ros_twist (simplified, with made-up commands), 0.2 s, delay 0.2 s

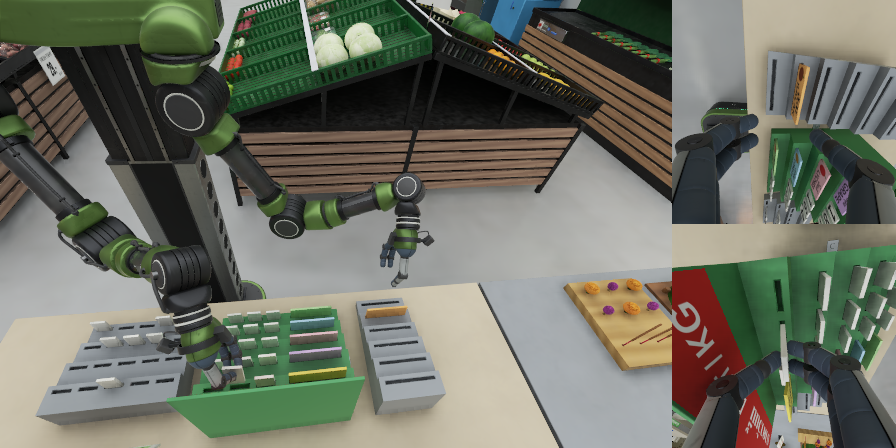R 528 293 1072, 15 26 -95, -99 -1 -16, 2, tips 0 -9 145, 12 10 146, -12 10 146. L 279 682 1017, 17 -17 -97, 99 5 17, 56, tips 0 37 145, 12 -36 147, -12 -35 146. Base. Camera 763 442 1730, -68 11 -72, 10 99 5

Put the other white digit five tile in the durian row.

right_twist: {linear: {x: 0.000, y: 0.000, z: 0.000}, angular: {x: 0.00, y: 0.00, z: 0.00}}
right_gripper: {position: 0.000}
right_thumb: {thumb_x: 0.000, thumb_y: 0.000, thumb_z: 0.000}
right_index: {index_x: 0.000, index_y: 0.000, index_z: 0.000}
right_middle: {middle_x: 0.000, middle_y: 0.000, middle_z: 0.000}
left_twist: {linear: {x: 0.000, y: 0.000, z: 0.000}, angular: {x: 0.00, y: 0.00, z: 0.00}}
left_gripper: {position: 0.056}
left_thumb: {thumb_x: 0.000, thumb_y: 0.000, thumb_z: 0.000}
left_index: {index_x: 0.000, index_y: 0.000, index_z: 0.000}
left_middle: {middle_x: 0.000, middle_y: 0.000, middle_z: 0.000}
cmd_vel: {linear: {x: 0.000, y: 0.000}, angular: {z: 0.00}}
